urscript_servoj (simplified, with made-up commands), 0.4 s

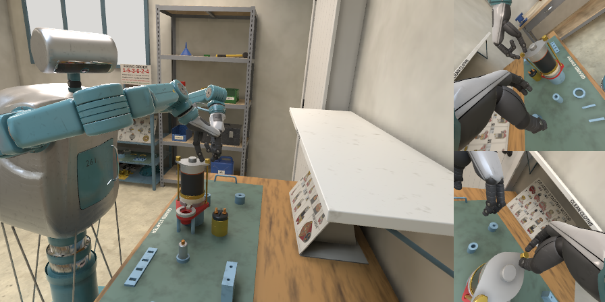R joints 118 16 -92 103 72 -77 73, 511 23 1035, 0 0 -100, 95 30 0, 8, tips 14 30 124, 15 64 125, 7 43 73. L joints 96 58 -72 104 106 -71 -25, 500 206 1008, 0 0 -100, -34 94 0, 71, tips 16 -4 124, 24 -90 125, 7 -90 125. Torso joints 241. Base. Camera 689 -817 1327, -13 95 -30, 99 15 4
right: servoj([2.0640, 0.2842, -1.6116, 1.7957, 1.2549, -1.3376, 1.2786])
right: rq_move(233)
right: set_thumb([0.014, 0.030, 0.124])
right: set_index([0.015, 0.064, 0.125])
right: set_middle([0.007, 0.043, 0.073])
left: servoj([1.6748, 1.0096, -1.2505, 1.8087, 1.8550, -1.2388, -0.4400])
left: rq_move(66)
left: set_thumb([0.016, -0.004, 0.124])
left: set_index([0.024, -0.090, 0.125])
left: set_middle([0.007, -0.090, 0.125])
set_torso([0.241])
set_base([0.000, 0.000, 0.0000])

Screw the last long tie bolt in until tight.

right: servoj([1.9147, 0.3941, -1.4696, 1.6338, 1.6527, -1.0836, 0.1233])
right: rq_move(231)
right: set_thumb([0.015, 0.030, 0.124])
right: set_middle([0.006, 0.044, 0.074])
left: servoj([1.6810, 1.0098, -1.2477, 1.8097, 1.8574, -1.2444, -0.4368])
left: set_thumb([0.015, -0.004, 0.124])
left: set_index([0.023, -0.089, 0.125])
left: set_middle([0.007, -0.091, 0.125])
set_torso([0.239])
set_base([0.000, 0.000, -0.0001])
